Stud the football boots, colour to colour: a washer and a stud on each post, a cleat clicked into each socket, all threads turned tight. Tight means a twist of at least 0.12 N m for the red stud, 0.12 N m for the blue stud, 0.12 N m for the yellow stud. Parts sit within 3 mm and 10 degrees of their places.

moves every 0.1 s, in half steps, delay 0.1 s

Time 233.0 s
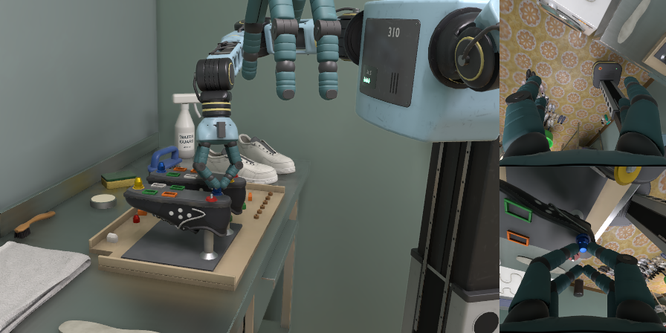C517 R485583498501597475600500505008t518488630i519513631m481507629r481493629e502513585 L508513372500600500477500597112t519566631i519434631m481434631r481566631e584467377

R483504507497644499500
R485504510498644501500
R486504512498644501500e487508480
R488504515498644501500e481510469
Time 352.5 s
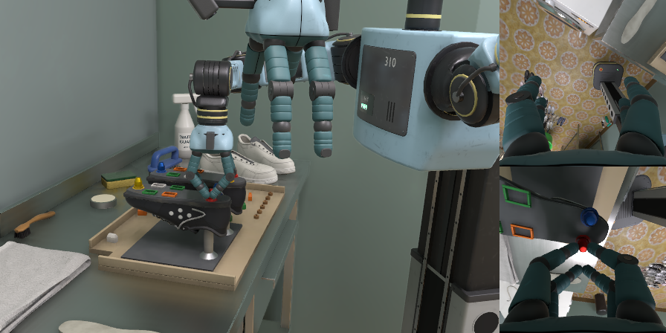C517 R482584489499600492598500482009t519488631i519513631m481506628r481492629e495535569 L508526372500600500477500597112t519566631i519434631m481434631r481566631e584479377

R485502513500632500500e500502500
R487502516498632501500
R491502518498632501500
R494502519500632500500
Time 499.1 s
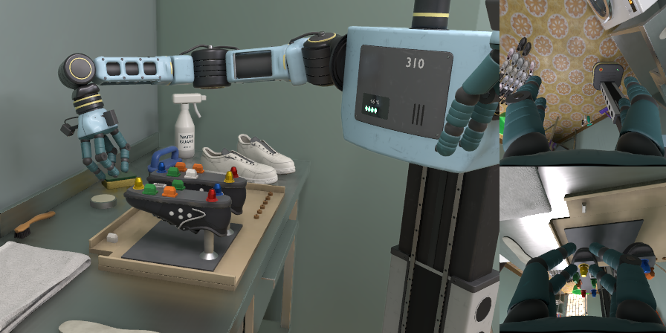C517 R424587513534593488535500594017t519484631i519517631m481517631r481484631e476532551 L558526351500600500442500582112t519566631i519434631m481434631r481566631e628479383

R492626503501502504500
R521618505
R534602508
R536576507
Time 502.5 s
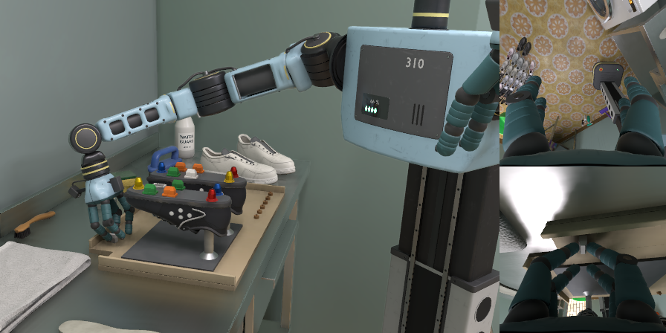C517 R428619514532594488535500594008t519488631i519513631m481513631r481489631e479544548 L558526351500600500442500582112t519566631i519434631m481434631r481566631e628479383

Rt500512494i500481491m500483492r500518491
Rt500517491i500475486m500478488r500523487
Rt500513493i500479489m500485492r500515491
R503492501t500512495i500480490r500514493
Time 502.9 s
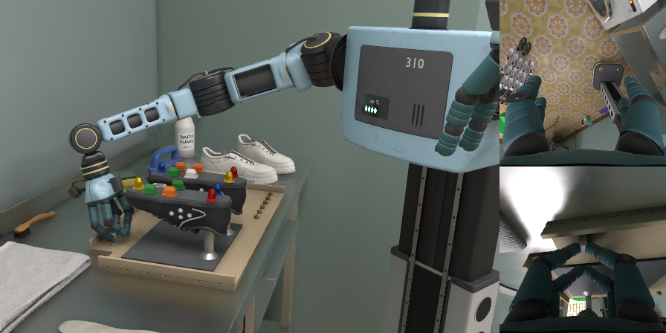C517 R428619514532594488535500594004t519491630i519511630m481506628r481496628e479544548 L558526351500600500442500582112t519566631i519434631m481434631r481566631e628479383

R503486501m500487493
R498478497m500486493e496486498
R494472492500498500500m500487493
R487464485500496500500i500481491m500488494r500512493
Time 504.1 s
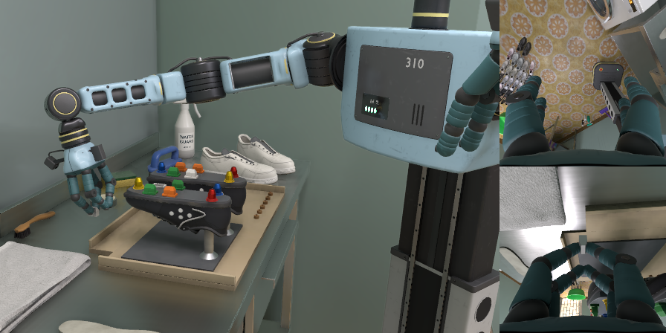C517 R423596500531595491527500596004t519490630i519511631m481507629r481495629e474536539 L558526351500600500442500582112t519566631i519434631m481434631r481566631e628479383

R546426469t500508497i500486494
R560430481499498498500e507482549
R569436492r500507496e510480558
R577444506498498497500
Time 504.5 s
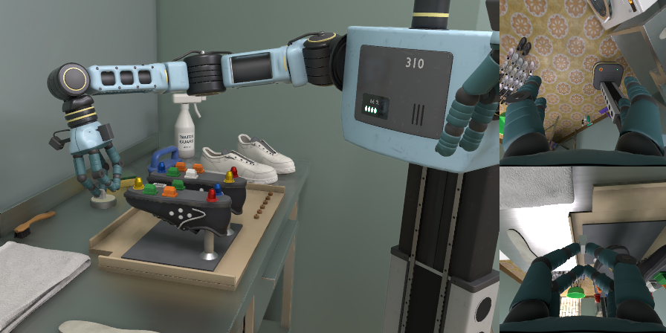C517 R431584495531595492527500596005t519490631i519511631m481507629r481495629e475532547 L558526351500600500442500582112t519566631i519434631m481434631r481566631e628479383

R583452519i500487495m500493497r500507497
R585464532499498496500m500494497
R581478541499496496500t500507497r500507497
R573494547i500487494r500506497
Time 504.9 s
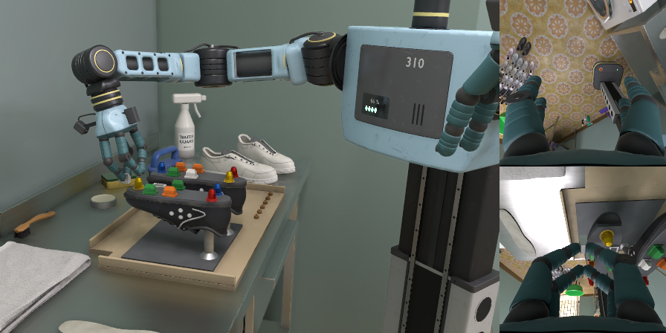C517 R445577499532594492525500597005t519490630i519511631m481507629r481495629e479530560 L558526351500600500442500582112t519566631i519434631m481434631r481566631e628479383

R564508548501496497500i500488494
R552516544i500488495m500495498
R541518540499498498500
R531516532499498498500m500494497
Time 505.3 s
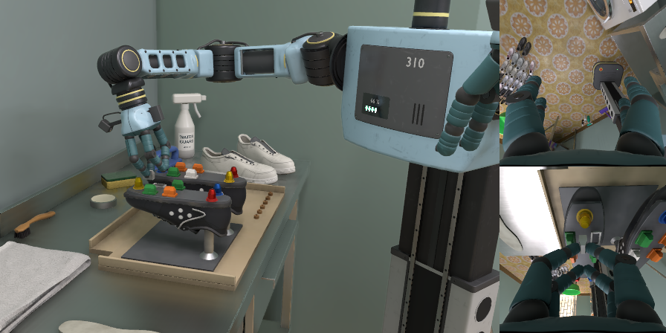C517 R454579506532594492524500597005t519490631i519511631m481507629r481495629e485528570 L558526351500600500442500582112t519566631i519434631m481434631r481566631e628479383

R524512525
hold
hold
hold
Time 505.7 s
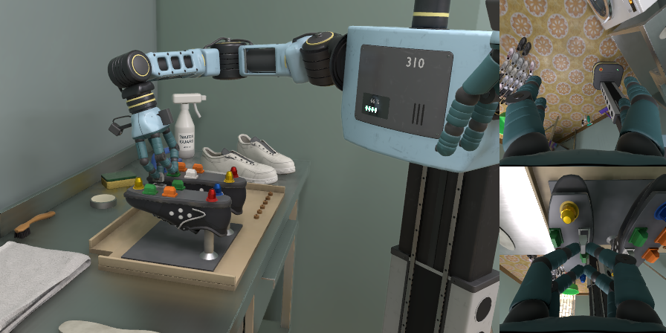C517 R457581509533594492523500597005t519490631i519511631m481507629r481495629e487527573 L558526351500600500442500582112t519566631i519434631m481434631r481566631e628479383

hold
R502504503
R503510505500498500500
R502512506i500487494
R502512503
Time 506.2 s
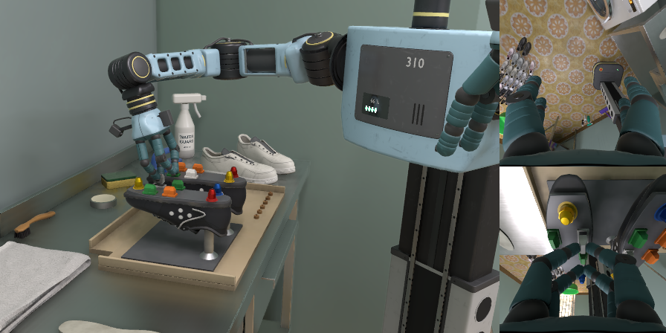C517 R457582510533594492522500598005t519490631i519511631m481507629r481495629e487527573 L558526351500600500442500582112t519566631i519434631m481434631r481566631e628479383

R501510502
R503510501
hold
Rt500508497m500493497r500507497
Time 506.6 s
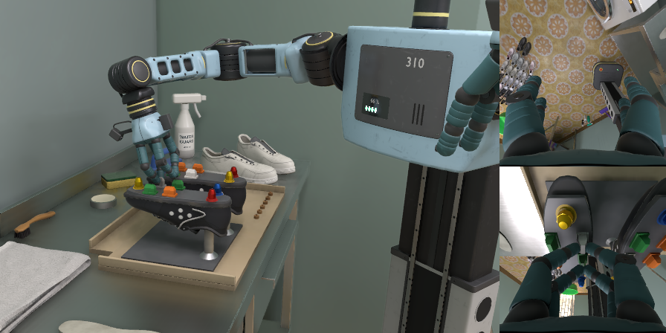C517 R457584510533594493522500598005t519490631i519511631m481507629r481495629e487528573 L558526351500600500442500582112t519566631i519434631m481434631r481566631e628479383

Ri500487494
Ri500486494
hold
hold
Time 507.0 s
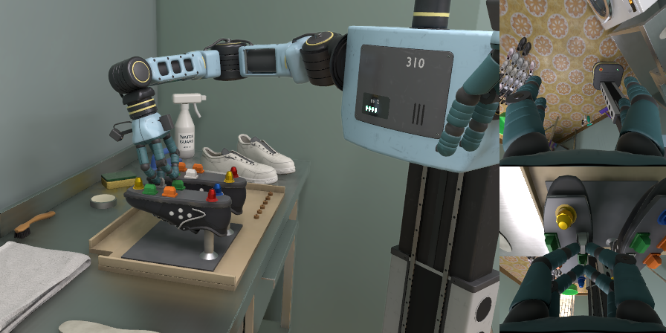C517 R457584510533594493522500598005t519490631i519511631m481507629r481495629e487528573 L558526351500600500442500582112t519566631i519434631m481434631r481566631e628479383

R501506502t500516492i500476486m500482490r500518489
R501510502t500525485i500463473m500469478r500531477
R501516502t500530480i500458464m500464469r500536468
R501522502m500464469
R501526502
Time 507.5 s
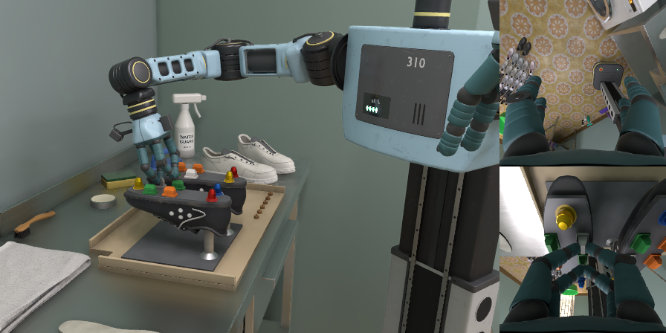C517 R457584510533594492522500598002t518491630i519510630m481506628r481497628e487528573 L559526351500600500442500582112t519566631i519434631m481434631r481566631e628479383

R501530502i500459466
hold
hold
hold
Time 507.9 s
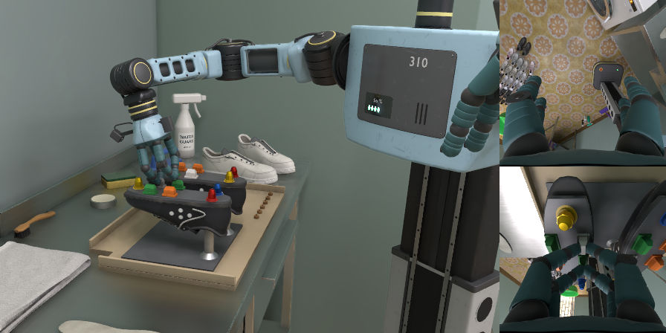C517 R457584510531595493522500597002t518492629i519510630m481506628r481497628e487528573 L559526351500600500442500582112t519566631i519434631m481434631r481566631e627479383

hold
R501518504t500524486i500463474m500469477r500530476
R501510504t500519490i500469481m500476484r500524483
R501502504t501514494i500477488m500484491r500516490
R499496503t501510497i500483493m500490495r500510495
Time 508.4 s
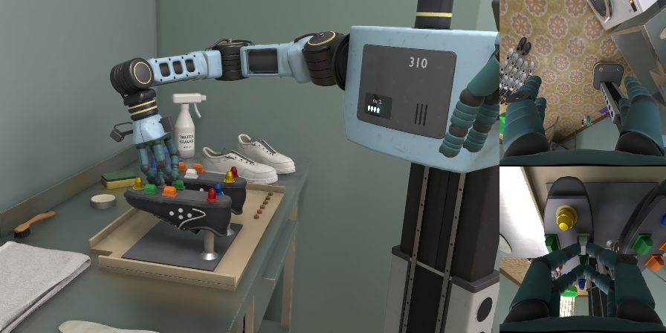C517 R457584510532594493522500598003t518491629i519511630m481506628r481496628e487528573 L559526351500600500442500582112t519566631i519434631m481434631r481566631e627479383

R502494503t500508498i500487495m500493497r500507497
R502492503t500506498i500489496m500495498r500505498
R502492503t500505498i500490497m500497499r500503499
Rt500505498i500492497m500498499r500502499
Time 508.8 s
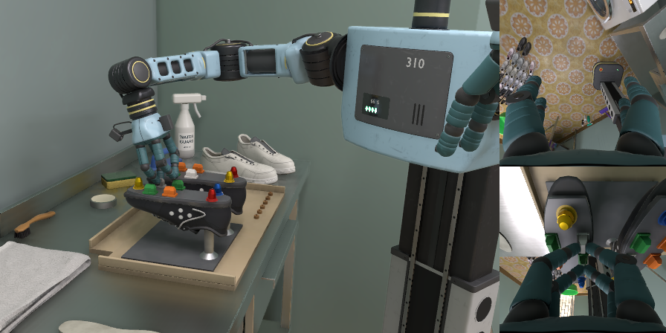C517 R456584510533594493522500598004t518490631i519511631m481508629r481495629e487528573 L558526351500600500442500582112t519566631i519434631m481434631r481566631e628479383

Rt500504498i500493497m500498499r500501499
Ri500494497m500499499r500501499
Ri500495498m500499500r500501500
hold
Rt500502499i500498499m500499500r500501500
Rt500499500i500501500m500499500r500500499
Rt500498500i500502500m500502500r500498500
Rt500496500i500504500m500504500r500496500
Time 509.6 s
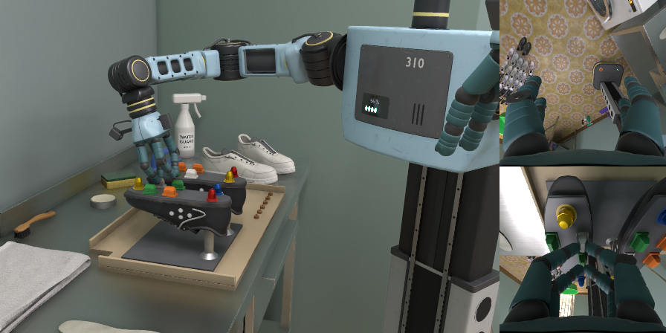C517 R457583510533594492522500598007t518489631i519511631m481509630r481493629e487528573 L558526351500600500442500582112t519566631i519434631m481434631r481566631e628479383

R503494501m500503500r500496500
R503482501t500497500m500503500r500494500
R503472501i500502500m500503501r500494501
R501464502m500503501
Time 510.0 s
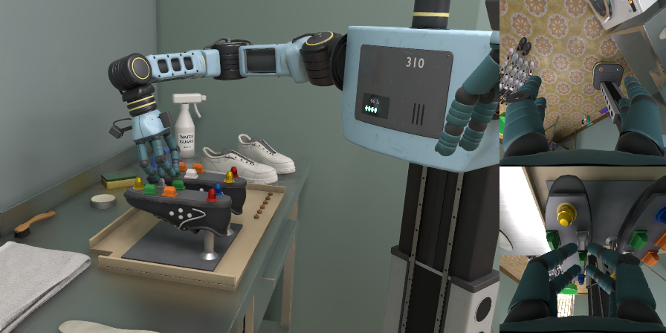C517 R457581510533594492522500598014t518485631i519515631m481513630r481488630e488527573 L558526351500600500442500582112t519566631i519434631m481434631r481566631e628479383

R501464502t500499500m500503501r500497501
R503464501r500498501
R503472501
hold
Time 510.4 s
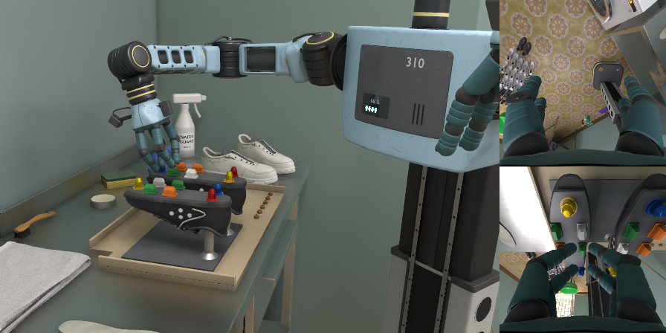C517 R457575510533594492522500598015t518484631i519516631m481515631r481485631e487526573 L558526351500600500442500582112t519566631i519434631m481434631r481566631e628479383

hold
Rr500499500
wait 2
R506486505t500487500i500513500m500513500r500487500
R510470510501500502500t500476500i500525500m500525500r500476500
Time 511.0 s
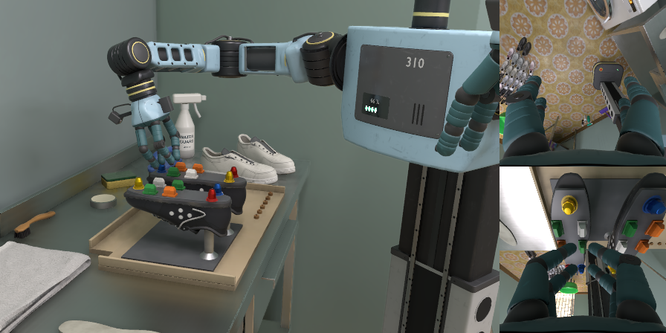C517 R457574510533594493522500598016t518483631i519516631m481516631r481483631e487526573 L558526351500600500442500582112t519566631i519434631m481434631r481566631e628479383

R520452525502500506500t500467500i500534500m500535500r500466500
R528440541501500509500t500464500i500538500m500539500r500462500
R542430561502500513500t500473500i500530500m500530500r500470500
R552428573503500515500i500518499m500518499r500482499
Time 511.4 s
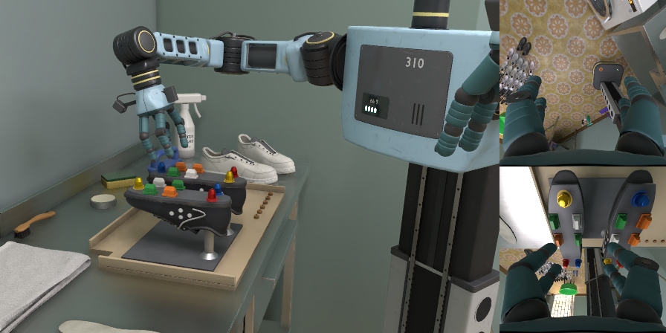C517 R459566514530595493522500598094t518443632i519554632m481554632r481446633e492522579 L558526351500600500442500582112t519566631i519434631m481434631r481566631e628479383

R559430583505500518500
R562436588505500518500r500498499e593466565
R563446590505500518500e604470560
R563454590504500517500e616464554
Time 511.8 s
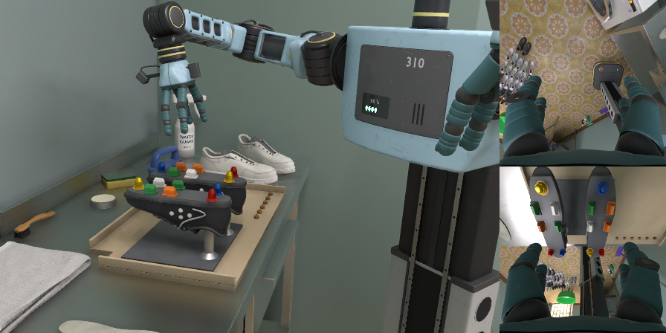C517 R468555528519598495522501598112t518434631i519565631m481566631r481434631e508515590 L558526351500600500442500582112t519566631i519434631m481434631r481566631e628479383

R559466583505500514500e621450543
R553474575504500509500e617444530
R542484558e592452515
R529490543502500503500e568466507
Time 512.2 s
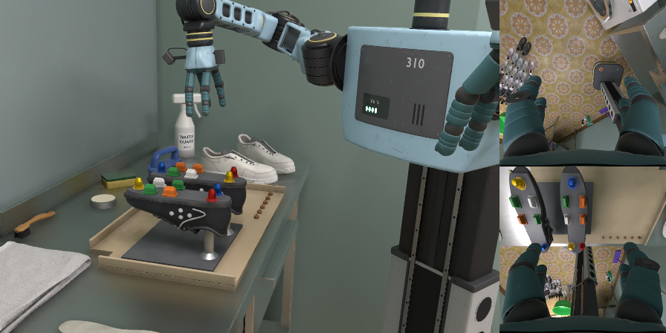C517 R478549541511599497522501597112t518434631i519566631m481566631r481434631e527507596 L558526351500600500442500582112t519566631i519434631m481434631r481566631e627479383

R517496525e540478502
Re520490501
hold
hold
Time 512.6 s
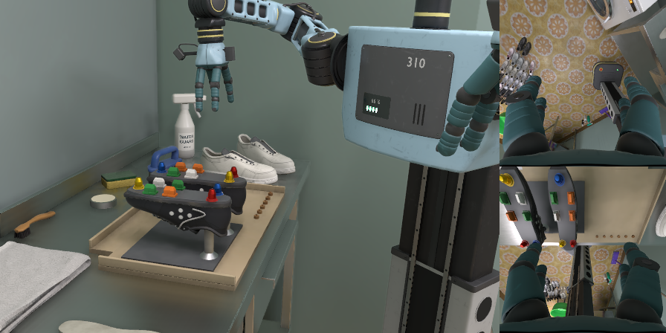C517 R480549545509600498522500597112t518434631i519566631m481566631r481434631e532505596 L558526351500600500442500582112t519566631i519434631m481434631r481566631e627479383

hold
hold
hold
hold
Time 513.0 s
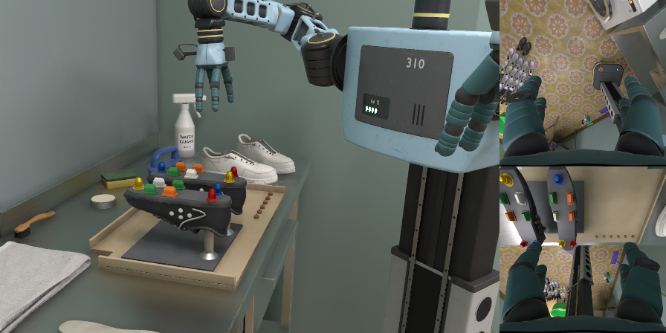C517 R480549546510600498522500597112t518434631i519566631m481566631r481434631e532505596 L558526351500600500442500582112t519566631i519434631m481434631r481566631e627479383

hold
hold
hold
hold
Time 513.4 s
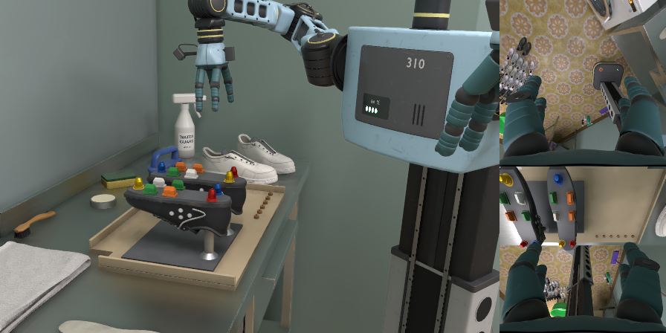C517 R480549546510600498522500597112t518434631i519566631m481566631r481434631e532505596 L558526351500600500442500582112t519566631i519434631m481434631r481566631e627479383

done
